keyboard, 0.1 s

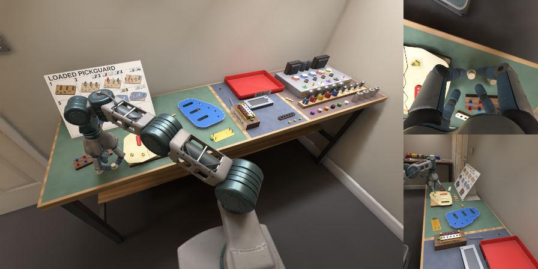R -374 600 418, 0 100 -1, -99 0 11, 35, tips 0 -27 157, 32 0 158, 0 27 158, -48 0 158. Base. Head -13 47. Camera 647, 0 73 69, 100 0 0

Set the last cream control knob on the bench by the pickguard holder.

> d16 r7 w8 q4 index -3 0 0 ring 4 0 0
